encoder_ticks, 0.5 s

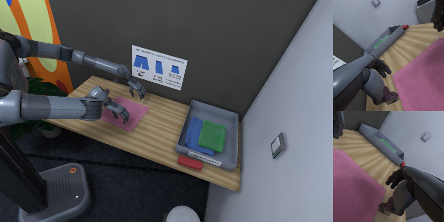R joints 74 19 -106 89 41 -93 142, 548 -6 82, 12 -13 -98, 74 -65 17, 52, tips 17 13 124, 27 81 125, 6 81 124, -16 81 121. L joints 53 39 -59 61 95 -35 -40, 716 158 91, 13 -11 -99, -62 77 -16, 53, tips 17 -12 124, 27 -81 125, 6 -81 124, -16 -81 121. Torso joints 755. Base. Camera 343 -808 954, 41 60 -69, 88 -45 14
2888,2265,845,3060,2519,987,3663,52,17,13,124,27,81,125,6,81,124,-16,81,121,2645,2497,1382,2743,3128,1647,1598,53,17,-12,124,27,-81,125,6,-81,124,-16,-81,121,755,0,0,2048

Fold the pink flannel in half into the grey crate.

2875,2234,894,3073,2562,976,3677,52,17,12,123,26,81,124,6,81,125,-16,81,122,2627,2580,1366,2834,3110,1588,1632,52,17,-12,124,27,-81,125,6,-81,124,-16,-81,121,754,0,0,2048
